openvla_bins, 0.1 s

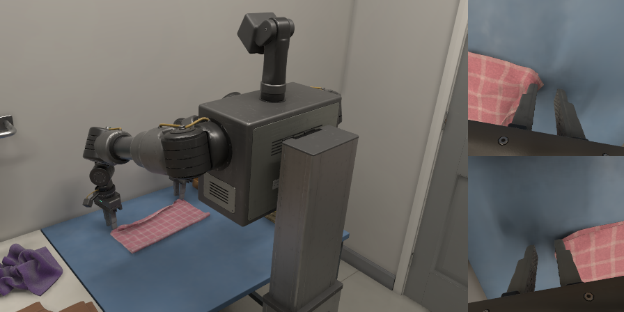R -224 157 1871, -9 91 40, 72 34 -61, 24. L -445 246 1661, 4 91 42, -72 -27 64, 24. Base. Camera 1755, 4 -91 -41

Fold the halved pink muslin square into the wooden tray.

128 124 125 130 127 129 56 129 123 125 130 128 131 55 128 128 128
